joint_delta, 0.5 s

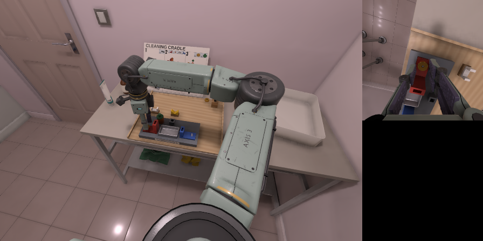R joints 18 100 -89 107 -80 88 -21, 621 282 70, 0 0 -100, 94 34 0, 28. Torso joints 548. Camera 233 21 569, 65 18 -74, 26 -96 0

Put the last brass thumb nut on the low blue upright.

R536540535449548534562518
